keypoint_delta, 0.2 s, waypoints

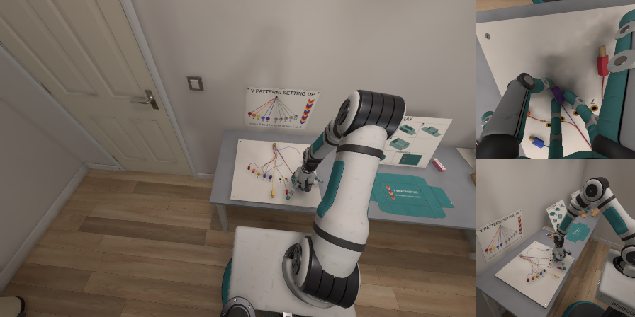R 347 868 439, 4 99 -9, -43 10 90, 28, tips 0 -21 147, 113 -36 129, 13 17 147, -12 19 148, -113 -37 129. Base. Camera 1704, 0 81 59, 100 0 0

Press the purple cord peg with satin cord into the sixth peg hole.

R499501500495500509504499491t500505498i494502505m497497498r503495498l504501504 B500500500
